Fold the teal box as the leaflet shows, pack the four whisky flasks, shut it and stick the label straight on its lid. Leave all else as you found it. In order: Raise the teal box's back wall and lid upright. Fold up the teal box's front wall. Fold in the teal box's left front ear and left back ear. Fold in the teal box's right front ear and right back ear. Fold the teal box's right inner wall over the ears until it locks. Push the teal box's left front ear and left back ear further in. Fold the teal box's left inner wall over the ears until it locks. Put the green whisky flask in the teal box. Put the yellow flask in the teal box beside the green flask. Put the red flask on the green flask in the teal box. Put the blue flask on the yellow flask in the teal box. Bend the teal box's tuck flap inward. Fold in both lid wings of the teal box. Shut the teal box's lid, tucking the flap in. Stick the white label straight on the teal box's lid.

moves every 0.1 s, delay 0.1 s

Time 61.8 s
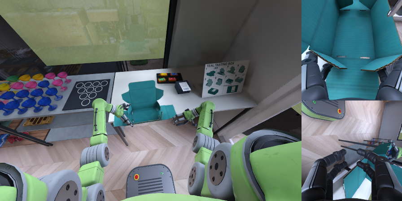C552 R549682339424564488437423489025t518479646i518521647m482521647r482480647e563624280 L460676352565574515519502402126t520605625i518411640m482448648r482568646e440624269 E493552

Lt500493508r500496501
Lt498487511r500494501
Lt497474519r500492501
Lt497470518r500491502
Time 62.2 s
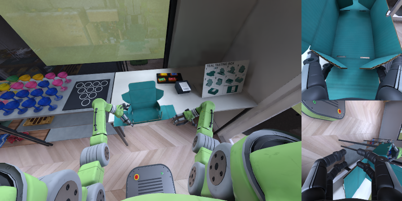C552 R549682339424564488437423489025t518479646i518521647m482521647r482480647e563624280 L460676352566574514519502402126t519598632i518412641m482448648r482568646e440624269 E493552

Lr500489502
Lr500488503
Lr500487504
hold
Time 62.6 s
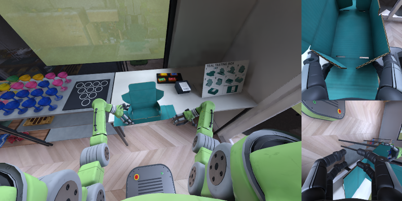C552 R549682339424564488437423489025t518479646i518521647m482521647r482480647e563624280 L460676351566574514519502402126t516579645i518412641m482446648r482566646e440624269 E493552

hold
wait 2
Lt500508496r500501500
Lt500513493r500502500
Lt500515490
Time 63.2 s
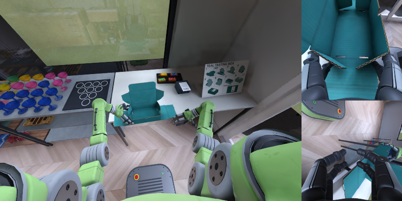C552 R549682339424564488437423489025t518479646i518521647m482521647r482480647e563624280 L460676351566574514519501402126t516580644i518412641m482446648r482565647e440624270 E493552

hold
Lt500501499r500497501
Lt500489507r500495502
hold
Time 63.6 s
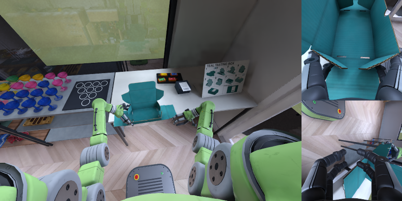C552 R549682339424564488437423489025t518479646i518521647m482521647r482480647e563624280 L460676352566574515519502402126t516595635i518413641m482449648r482568646e440624269 E493552

Lt500489507r500498501
Lt501486508r500496501
Lt501483509r500495501
Lt501482509r500493501
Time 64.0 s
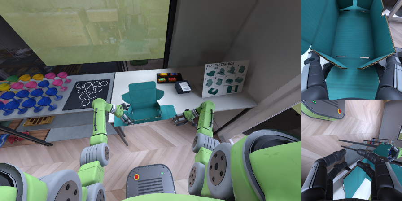C552 R549682339424564488437423489025t518479646i518521647m482521647r482480647e563624280 L460676352566574514519502402126t516586641i518413641m482448648r482567646e440624269 E493552

Lt501487506r500492502
Lt501492504r500492502
hold
Lt500508496r500501501
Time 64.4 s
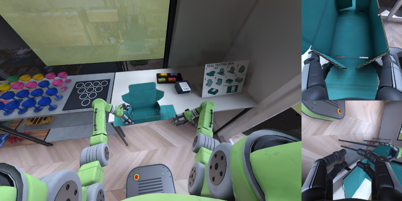C552 R549682339424564488437423489025t518479646i518521647m482521647r482480647e563624280 L460676351566573514519502402126t516579645i518413641m482446648r482565646e440624270 E493552

Lt500514491
Lt500516488r500501501
Lt500513489
Lt500504496r500497502
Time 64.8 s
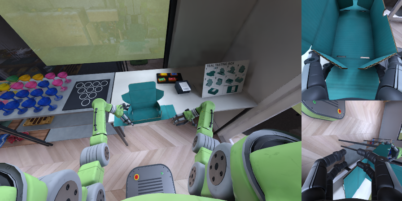C552 R549682339424564488437423489025t518479646i518521647m482521647r482480647e563624280 L460676352566574515519502402126t516595635i518413642m482449648r482568646e440624269 E493552

Lt500490507r500495502
Lt500482512r500493502
hold
Lt501492506r500497500
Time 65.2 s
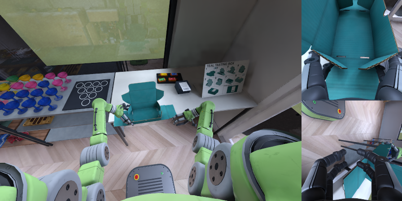C552 R549682339424564488437423489025t518479646i518521647m482521647r482480647e563624280 L460676352566574514519502402126t516589639i518413642m482448648r482567647e440624269 E493552

Lt501492506r500496500
Lt501491506r500495500
Lt501489506r500494501
Lt501494503r500493502
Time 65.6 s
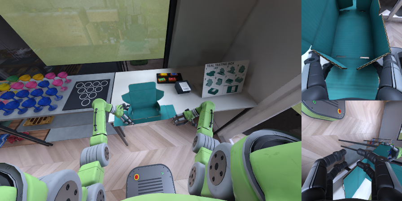C552 R549682339424564488437423489025t518479646i518521647m482521647r482480647e563624280 L460676351566574515519502402126t516583643i518413641m482447648r482567645e440624269 E493552

Lt501499501r500493503
Lt500509494r500493504
Lt500514490r500493505
Lt500517486r500492505
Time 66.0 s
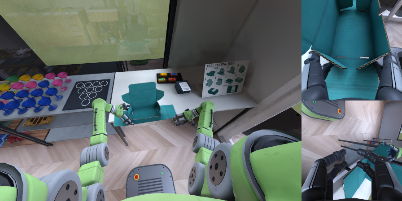C552 R549682339424564488437423489025t518479646i518521647m482521647r482480647e563624280 L460676352566574514519502402126t516588640i518413642m482447648r482567646e440624269 E493552

Lt500514487r500491504
Lt500503496r500489502
Lt499490507r500494500
hold
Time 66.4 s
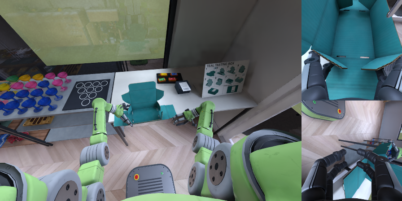C552 R549682339424564488437423489025t518479646i518521647m482521647r482480647e563624280 L460676352566574514519501402126t516602628i518413642m482448648r482567648e440624270 E493552

Lt500489510r500499499
Lt502490509r500498499
Lt503488509r500497499
Lt503484510r500495500
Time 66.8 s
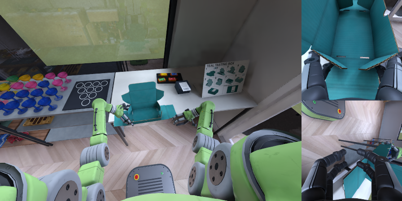C552 R549682339424564488437423489025t518479646i518521647m482521647r482480647e563624280 L460676352566574515519502402126t516592637i518413641m482448648r482567646e440624269 E493552

Lt503485509r500494502
Lt501489506r500493504
hold
hold
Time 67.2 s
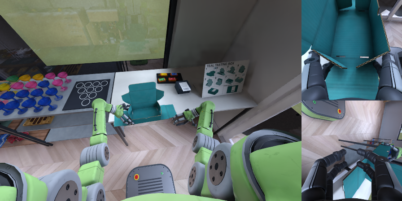C552 R549682339424564488437423489025t518479646i518521647m482521647r482480647e563624280 L460676351566574514519502402126t518582644i518413642m482447648r482566646e440624269 E493552

R498501510
R497501519
R498501522500499500500
R497498521500499499500
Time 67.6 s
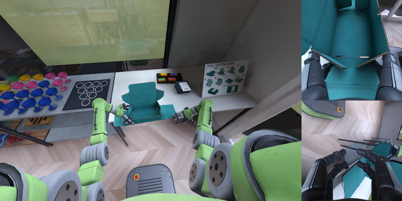C552 R549682344424564487437423489025t518479646i518521647m482521647r482480647e564624284 L460676352566574514518502402126t518581644i518413641m482447648r482566647e440624270 E493552

R496484514501500494500e495499502 Le502504497
R493470507502501489500e488497490
R489464505502500487500e485491489 Le502505498
R484464507502500487500 Lt498515490r500499500
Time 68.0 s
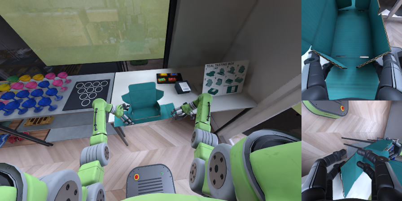C552 R547675349432572489429431487025t518479646i518521647m482521647r482478647e562624285 L460677351566574514519502402126t518582644i518413641m482446648r482566647e440625269 E493552

R479468510502500487500r500502499 Lt497518486
R476470511502500487500 Lt496519484
R472474510502499487500
R469477509502499487500r500503499 Lt500498502
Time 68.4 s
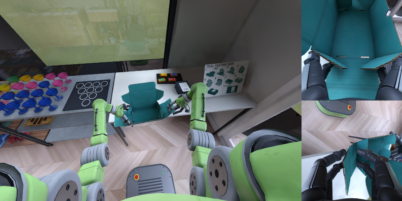C552 R538661352449585491416448485025t518479646i518521647m482521647r482477647e556618283 L460677352566574515519502402126t514602629i518413641m482448648r482567646e440625269 E493552

R466480508502500488500r500503499 Lt502492508r500495502
R464484505502500488500
R462489500502500487500 Lt503489509r500498502
R464493497502500488500 Lt504483512r500497502
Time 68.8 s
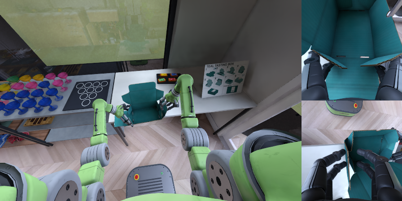C552 R524653355467594494407466483026t518478647i518521647m482521647r482479646e548614285 L460677352566574514519502402126t514599632i518413641m482447648r482567646e440625269 E493552

R478497498501500493500 Lt505481513
R495499501t500501500 Lr500496502
R517502508499500504500 Lr500495501
R533503515499500508500
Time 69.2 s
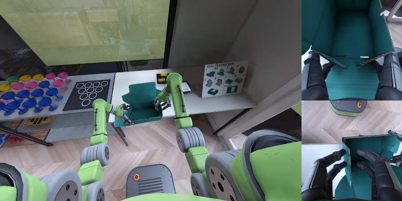C552 R518652354475597496405474483026t518479647i518521647m482521647r482479646e543613284 L460677352567573514519501402126t518586642i518413641m482447648r482566647e440625270 E493552

R540503517498500510500r500501500
R541503517498500510500r500500501
R540504517499500510500r500499500
R539507516499500510500
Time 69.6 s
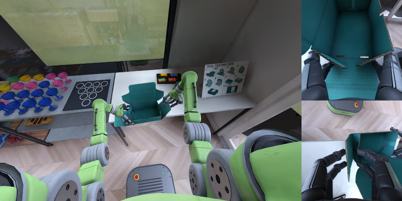C552 R534653361461592493410460484025t518479647i518521647m482521647r482479647e550611290 L460677351567573514519502402126t518586642i518413641m482447648r482566647e440625270 E493552

R538511515498500510500
R536517513498500509500
R531525510499500508500
R524533507499500507500
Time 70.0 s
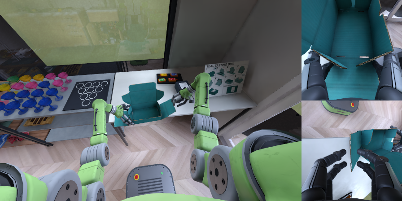C552 R550658367447584490417446485025t518479647i518521647m482521647r482479646e561609298 L460677351567573514519502402126t518586642i518413641m482447648r482566647e440625269 E493552

R514539504499501506500
R506538502500501504500
R502525501500500502500
hold
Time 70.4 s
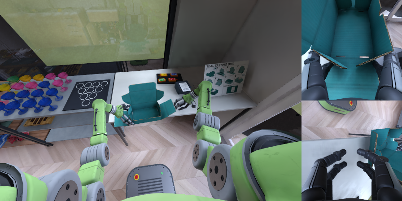C552 R556673368439579489423438486025t518479647i518521647m482521647r482479646e567614303 L460677351567573514519502402126t518586642i518413641m482447648r482566646e440625269 E493552

hold
hold
hold
R485498500
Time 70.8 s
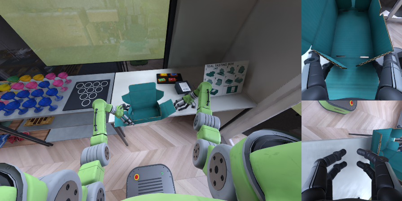C552 R556674368439579489423438486025t518479647i518521647m482521647r482479646e568614303 L460677351567573514519502402126t518586642i518413641m482447648r482566646e440625269 E493552

R471494499
R466489497
R468486496
R469486495
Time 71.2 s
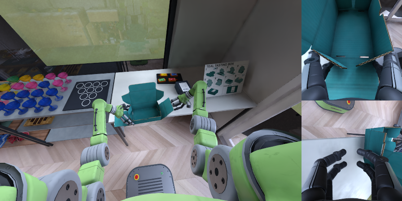C552 R544670367440579490422439486025t518479647i518521647m482521647r482479646e563616300 L460677351567573514519502402126t518586642i518413641m482447648r482566646e440625269 E493552

R469487496
R468491496
R467494495
R472497496
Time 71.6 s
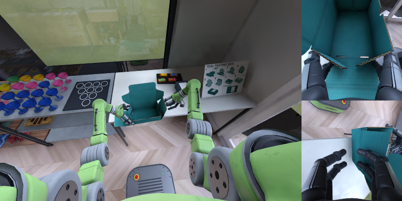C552 R531665364440579490422439486025t518479647i518521647m482521647r482479646e556616296 L460677351567573514519502402126t518586642i518413641m482447648r482566646e440625269 E493552

R478500497i500501500
R482502498500499500500
R486503498500499499500
R487505498500500497500i500503501
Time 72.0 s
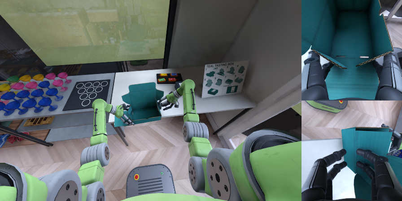C552 R522664363440579489422439485023t518479647i518518645m482518646r482479646e552617294 L460677352567573514519502402126t518586642i518413641m482447648r482566646e440625270 E493552

R487506498501500495500i500505502m500505502
R489507499501500491500i500507503
R491507499502500487500i500509503m500508503
R493506500502500485500i500510503m500508503
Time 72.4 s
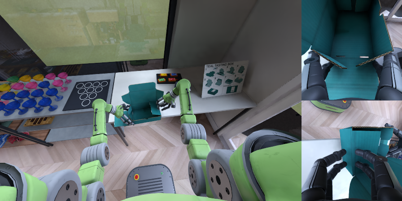C552 R518665362448585491416448484021t518479647i518517645m482518646r482479646e549618292 L460677352567573514519502402126t518586642i518413641m482446648r482566646e439625270 E493552

R495506500502500484500i500509503m500506502
R496506500502500484500m500502500e488505495
R497505500502500484500i500499500e488505496
R497505500502500485500i500496499
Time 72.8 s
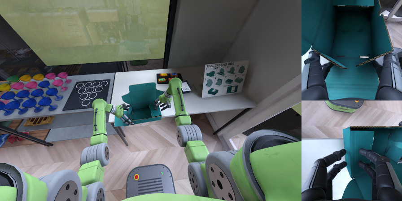C552 R517666362469595495407468482030t518479647i518526648m482524647r482479646e544618290 L460676352567573514519502402126t518585642i518414642m482446648r482566646e440625270 E493552

R496506500502500485500m500499500
R497507500503500484500i500496499
R497508500503500485500i500496500m500497500
R497511500501500489500i500497500
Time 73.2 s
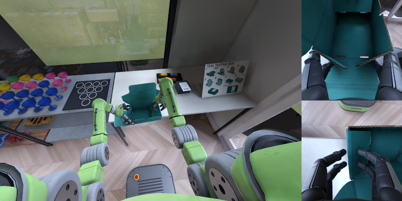C552 R516666362490600499402490482027t518479647i518522646m482523647r482479646e539619289 L460676352567573514519502402126t518585642i518414642m482446648r482566646e440625270 E493552

R498515501501500492500i500497500
R499518501
R499520501500500498500
R500520501
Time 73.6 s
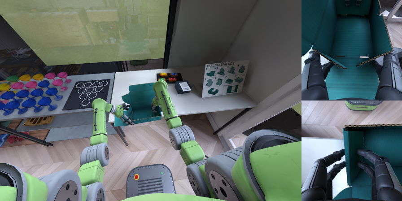C552 R515672362499600500402499482026t518479647i518521646m482522647r482479646e536620289 L461676352567573514519502402126t518585642i518414642m482446648r482566646e440625270 E493552

R501519501m500499499
R502513501
hold
hold
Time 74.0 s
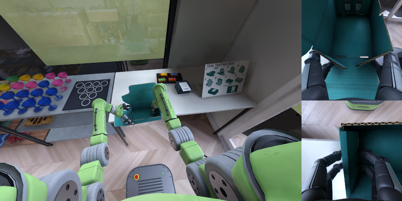C552 R515678361500600500402500482026t518479647i518521646m482521646r482478646e536623289 L460676351567573514519502402126t518585642i518414642m482446648r482566646e440625269 E493552

Rm500499500
Ri500499500m500501500r500502500
Ri500500501r500504500
R502502501r500504500
R503502501t500506498i500491497m500492498r500507498
Rt500519492i500471487m500473489r500525488
R502501501t500530484i500456474m500457476r500540476
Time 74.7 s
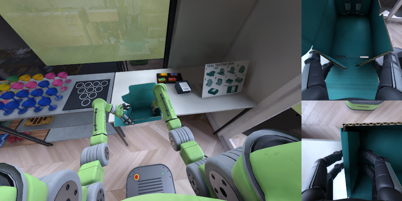C552 R515678361500600500402500482023t518481646i518521647m482521646r482482646e536623288 L461676351567573514519502402126t518585642i518414642m482446648r482566646e440625269 E493552

R503501502t500532482i500454470m500456472r500543471
Rt500528483i500467478m500468479r500540473
R500498501t500527484i500468480m500470481
Rr500538474
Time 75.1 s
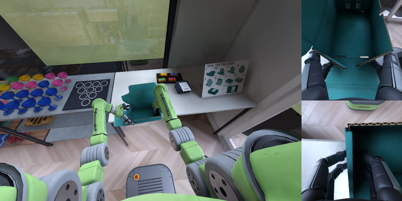C552 R516678361500600500402500482002t518489643i518508642m482508641r482489643e536623288 L460676351567573514519502402126t518585642i518414642m482446648r482566646e440625269 E493552

R499499501i500467479m500469480
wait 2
R499500501t500514493i500482491m500483491r500521489
R499501501t500501500i500499500m500499500r500501500
R499502501t500499500i500501500m500501500r500499500
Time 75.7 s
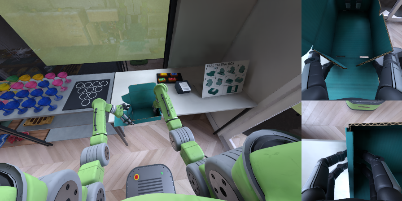C552 R516678361500600500402500482003t518489643i518508643m482508642r482489643e536623288 L460676351567573514519502402126t518585642i518414642m482446648r482566646e440625269 E493552

R499502501t500499500i500501500m500501500r500499500
R499503501t500499499i500501499m500501499r500499499
Rt500498500i500502500m500502500r500499500
Rt500493501i500509502m500509502r500493501
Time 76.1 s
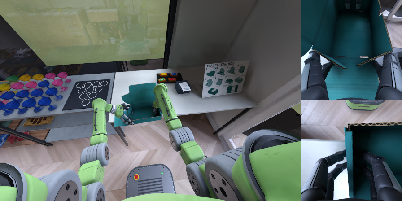C552 R516679362500600500402500482008t518487644i518510643m482510642r482486644e536623288 L460676352567573514519502402126t519585642i518414642m482446648r482566646e440625270 E493552

R500500501t500490502i500512503m500511503r500491502
R500492501t500492502i500510503m500510503r500491502
R500482501r500495502
R500474501t500499501i500503501m500503502r500498501
